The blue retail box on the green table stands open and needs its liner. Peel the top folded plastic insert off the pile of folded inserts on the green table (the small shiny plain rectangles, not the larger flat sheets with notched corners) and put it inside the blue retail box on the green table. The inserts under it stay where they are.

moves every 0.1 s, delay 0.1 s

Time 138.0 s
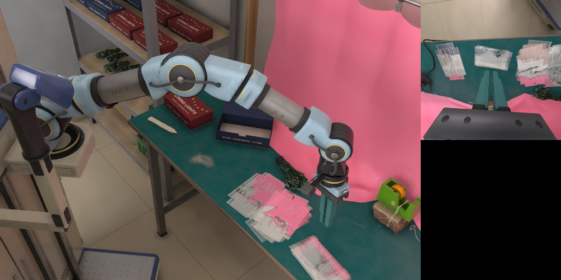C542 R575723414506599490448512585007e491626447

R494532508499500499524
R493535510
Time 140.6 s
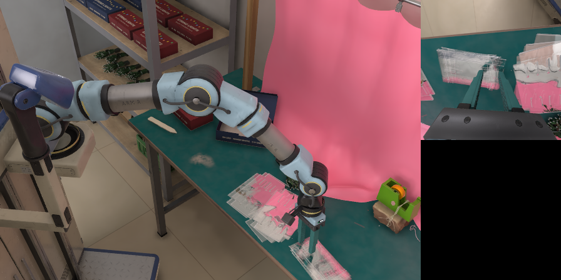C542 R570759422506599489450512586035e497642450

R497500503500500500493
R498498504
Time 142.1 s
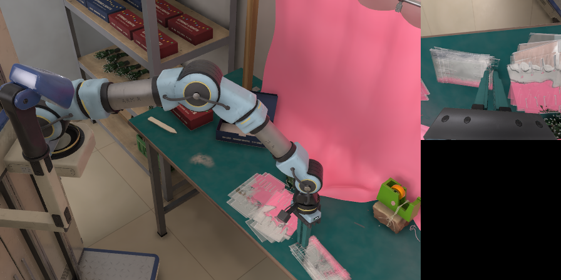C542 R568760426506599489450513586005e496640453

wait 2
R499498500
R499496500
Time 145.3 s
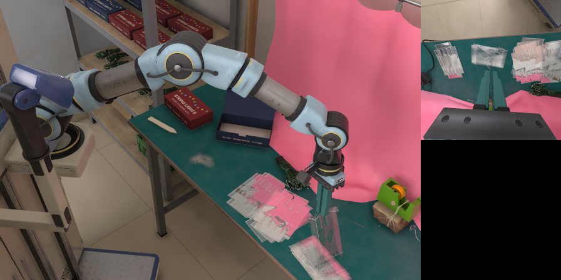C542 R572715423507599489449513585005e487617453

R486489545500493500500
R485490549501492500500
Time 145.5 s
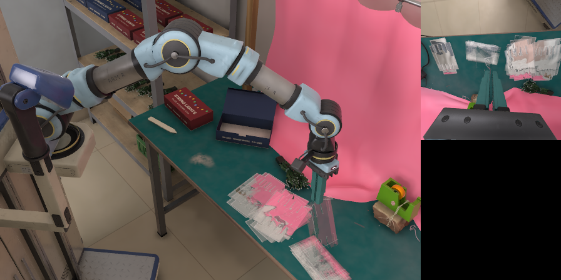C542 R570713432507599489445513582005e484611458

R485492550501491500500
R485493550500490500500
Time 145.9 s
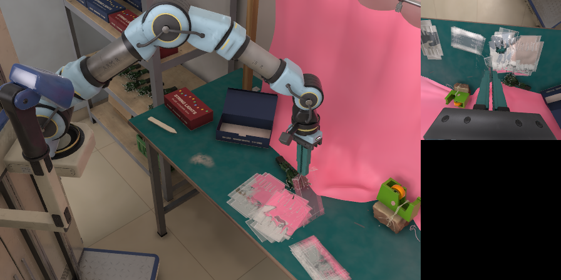C542 R563710454509599491433513574005e478603468

R485497551500489500500e488489524
R485498551500488500500e488491524
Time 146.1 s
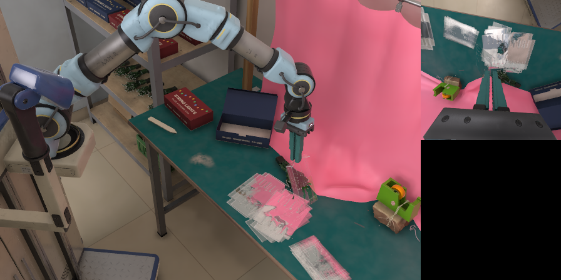C542 R561709463509599491429512569005e476602471

R485498550500488500500
R484500550500488500500
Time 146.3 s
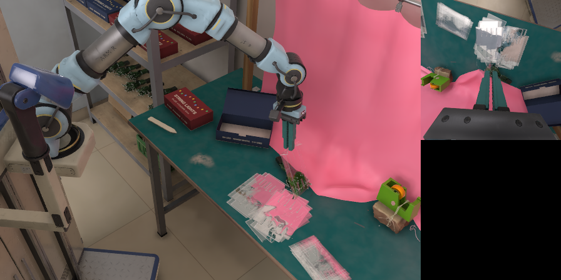C542 R557709477510599492421513560005e472599478

R485499551501488500500
R485499551501488500500
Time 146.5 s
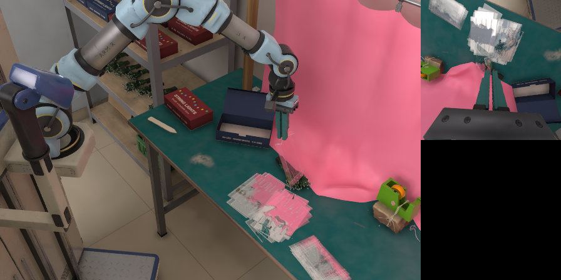C542 R553709488511599493416513553005e470598483

R485500550500489500500
R484500550500490500500
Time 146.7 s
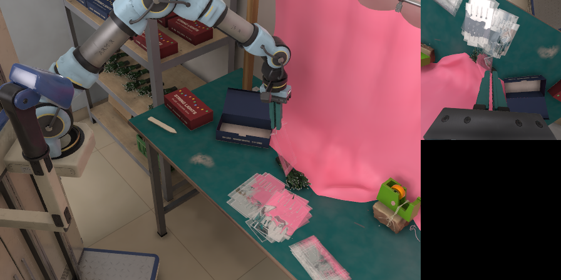C542 R550709500511599495412513545005e468597487

R484499551500490500500
R484499551500490500500
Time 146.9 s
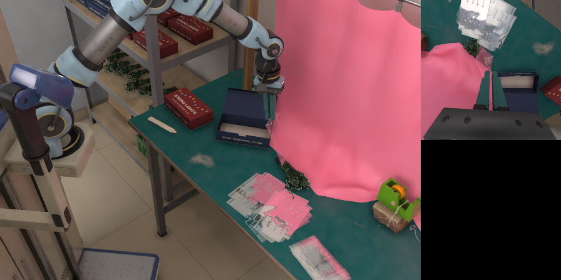C542 R547709511512599496408513538005e466597491

R485500550500491501500
R486500547500493501500
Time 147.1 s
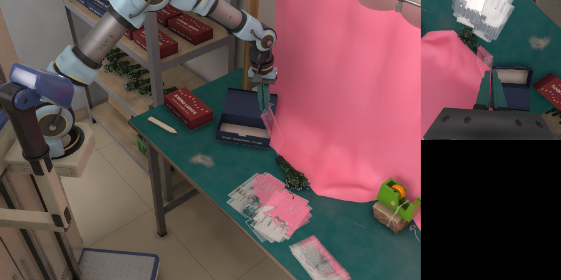C542 R543709522512599496406512531005e465598496

R486500543501494500500
R488499537501496499500
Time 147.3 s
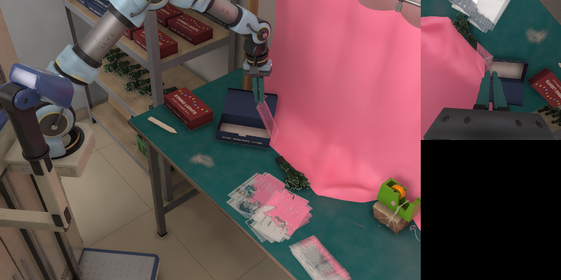C542 R540709533511599497404512526005e464600500

R491499530500498500500
R493499523
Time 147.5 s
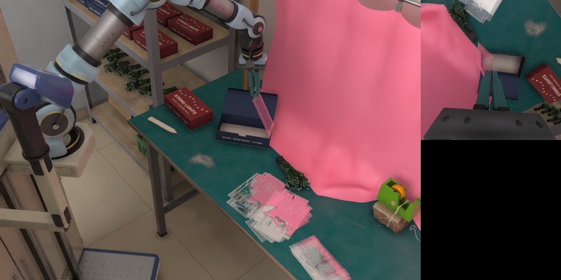C542 R538709540512599497404512524005e463601504

R495499516
R497499508
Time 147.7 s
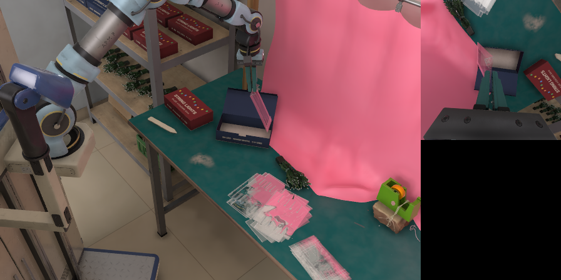C542 R537709545512599497403512523005e462602506

hold
hold
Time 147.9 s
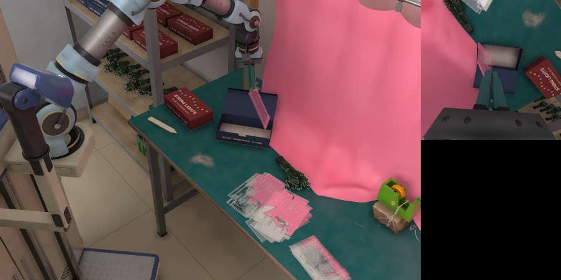C542 R536709547512599497403512523005e462602506

hold
hold
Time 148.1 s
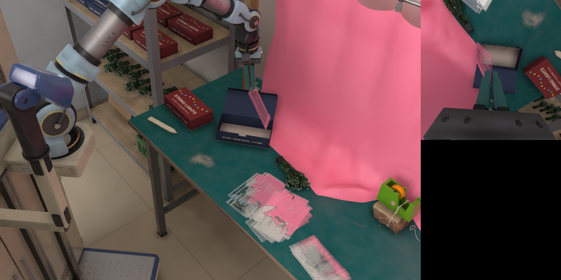C542 R536710546512599497403512523005e462602506

hold
R500499498
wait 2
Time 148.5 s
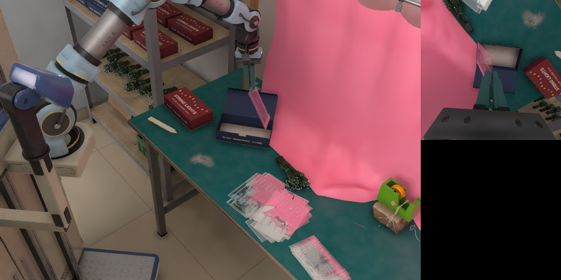C542 R536710546512599497403512523005e462602506

hold
hold
R497505500504498499500
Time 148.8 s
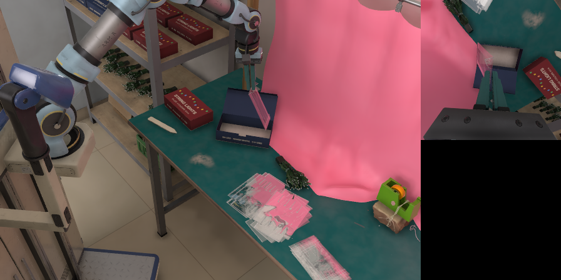C542 R536710546512599497403512523005e462602506

R494510500508497498500
R494511499509498497500
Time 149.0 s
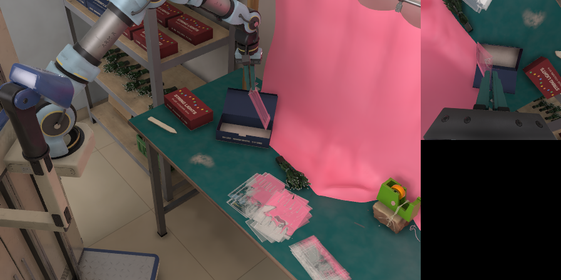C542 R536711546512599502403512522005e463600503

R495510499507498498500
R496505500504499499500
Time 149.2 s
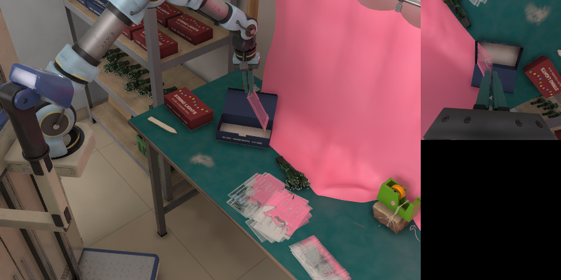C542 R534714546514599508403512521005e463599501

hold
R499499500
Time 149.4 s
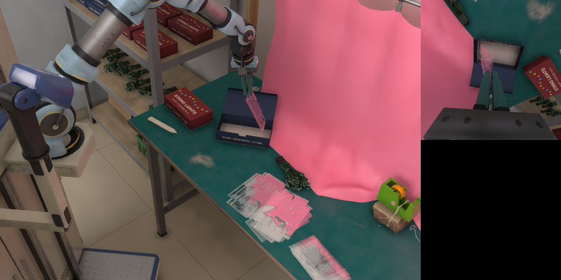C542 R534715546515598510403513521005e463599500

hold
hold
hold
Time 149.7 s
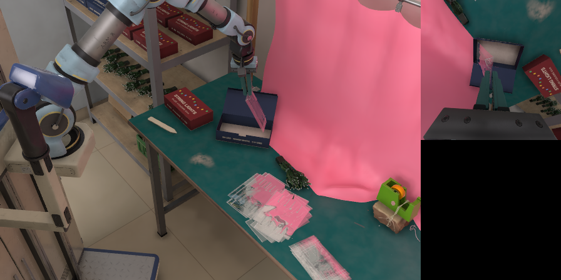C542 R534715546515598510403512521005e463599500

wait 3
R499506500501499500500
R499514500502498500500
R500521499
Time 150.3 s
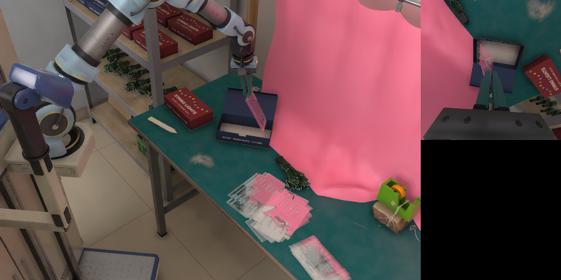C542 R534716546515598511403512521005e464599500

R501525498
R496530500
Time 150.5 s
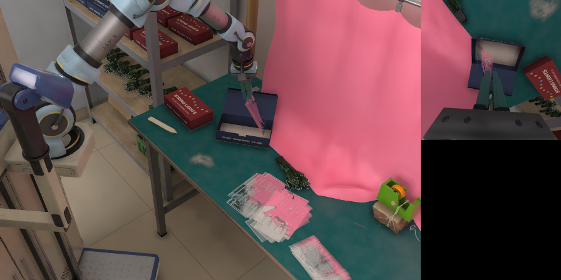C542 R534721546515598512403512520005e466601500

R490531502500500501500
R481530505500500502500
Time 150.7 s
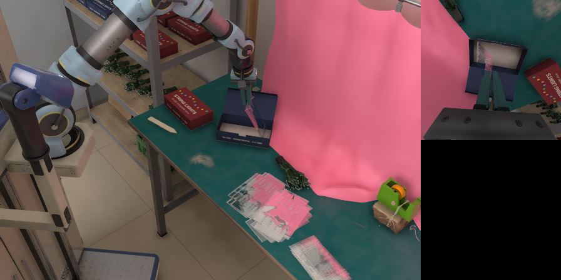C542 R532729546514598512403512520005e469606502

R475528505
R475529505501500502500
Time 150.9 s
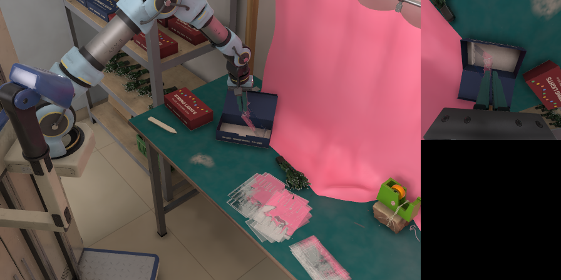C542 R528736548513598512402510520005e469608504

R478531505501500503500
R483532503500499503500
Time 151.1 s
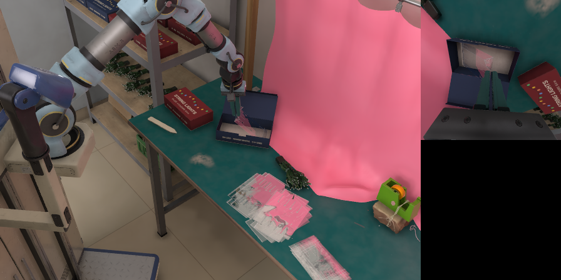C542 R523743549511599513402508520005e470611506

R487531502500499502500
R492528501501500502500
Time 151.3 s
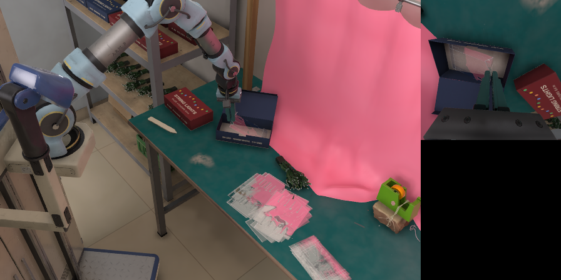C542 R519750549509599513402506519005e472615508

R494523500501500502500
R497517500
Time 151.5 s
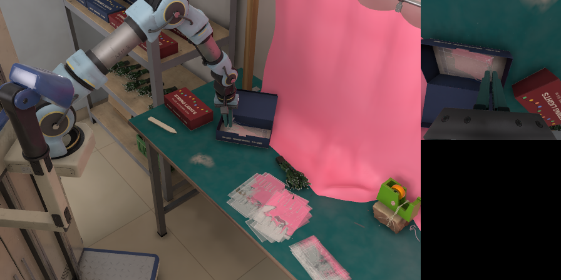C542 R518756550507599514402504519005e475619508

R498511500500500501500
R499505500
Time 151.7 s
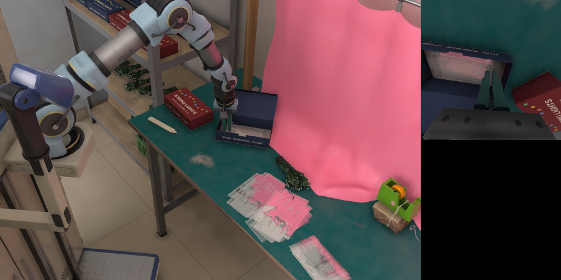C542 R517759550507599514402504519005e475620509

hold
hold
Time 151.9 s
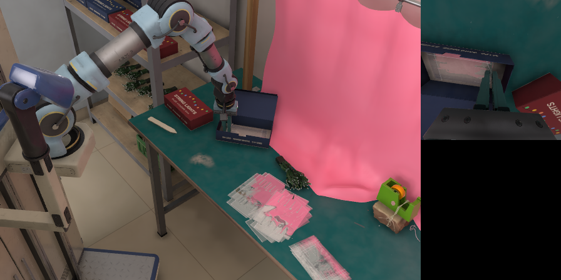C542 R517761550506599514402503519005e476622509

hold
R501499499500500500512
R503499499500500500519
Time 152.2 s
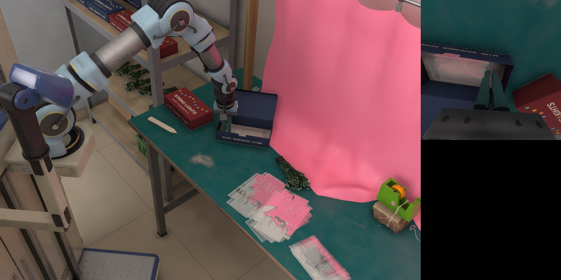C542 R517761550506599514402503519005e476622509

R504498498
R503496498
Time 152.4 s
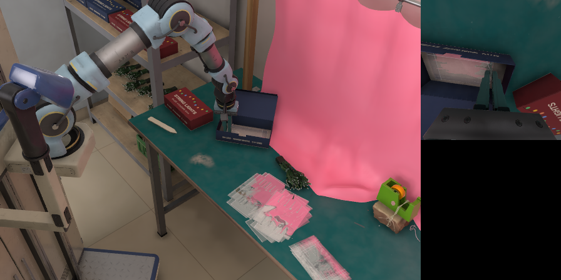C542 R518761550506599514402503519005e476622508

R502491499
R501485500
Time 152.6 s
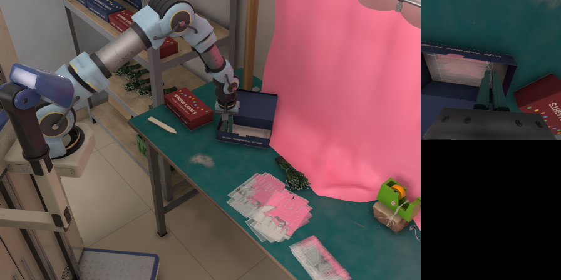C542 R518760549506599514402503519005e476621508

R500477499
R500470499
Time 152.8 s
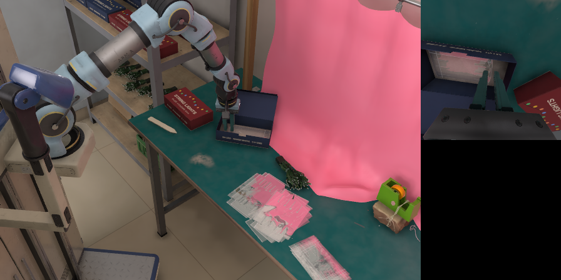C542 R519756549506599514402503519022e474618507

R502464499
R505460498
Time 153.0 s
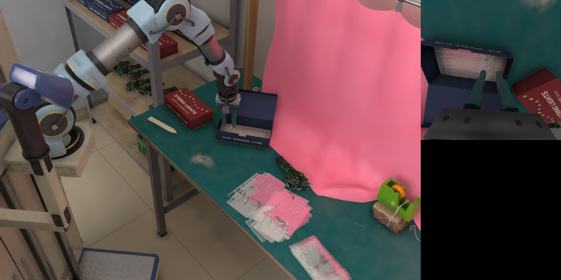C542 R519749549506599514402503519024e472612505

R507461498
R507465498e490482493
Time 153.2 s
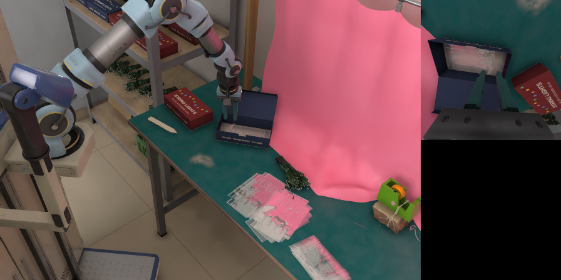C542 R520740549506599514402504519024e470607502

R506472498e491486495
R505479499
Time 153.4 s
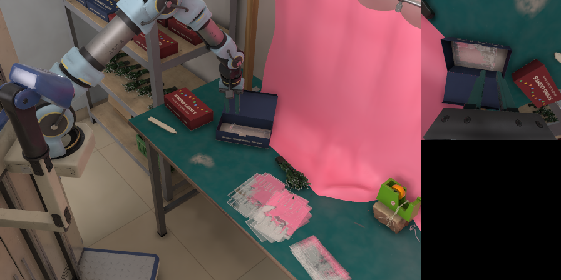C542 R522734548506599514402503519024e469606502

R502489499
hold
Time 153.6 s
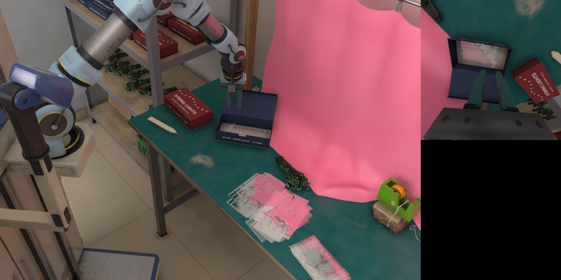C542 R523729548506599514402503519024e467603501

hold
hold
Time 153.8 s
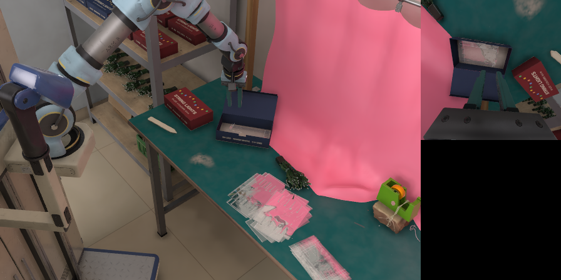C542 R523729548506599514402503519024e467603500

hold
hold
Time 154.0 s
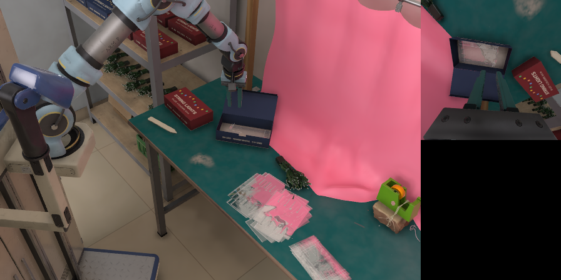C542 R523729548506599514402503519024e467603501

R500499500
hold
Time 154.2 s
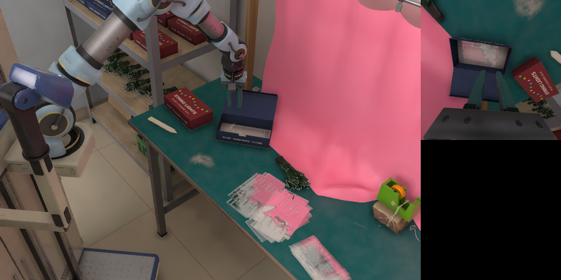C542 R523729548506599514402503519024e467603501

hold
hold
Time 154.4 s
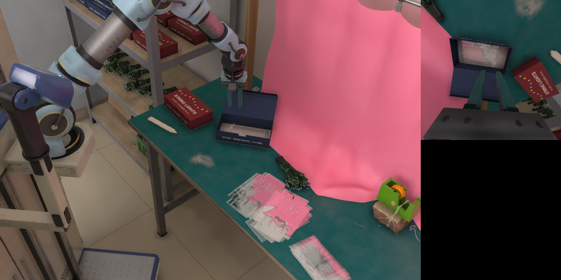C542 R523729548506599514402503519024e467603501

done
